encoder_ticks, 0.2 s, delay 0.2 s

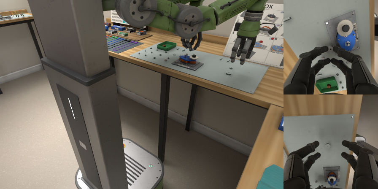R joints 31 -27 86 52 122 146 -89, 411 -398 950, 0 0 -100, -100 2 0, 59, tips 18 -38 147, 18 38 146, -18 38 146, -18 -38 147. L joints -41 12 71 16 41 -120 61, 472 -138 926, 1 0 -100, -94 35 -1, 11, tips 18 13 146, 18 -14 147, -18 -7 144, -18 8 145. Torso joints 740. Base. Camera -403 -536 1246, 63 54 -55, 64 -77 -2
2404,1744,3032,2642,3433,3707,1040,59,18,-38,147,18,38,146,-18,38,146,-18,-38,147,1586,2180,2851,2224,2512,682,2740,11,18,13,146,18,-14,147,-18,-7,144,-18,8,145,740,0,0,2048

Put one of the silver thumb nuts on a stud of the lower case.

2403,1746,3030,2641,3434,3706,1041,59,18,-37,147,18,37,146,-18,39,146,-18,-39,147,1563,2118,2913,2231,2523,665,2772,0,18,8,145,18,-7,144,-18,-7,144,-18,7,144,740,0,0,2048
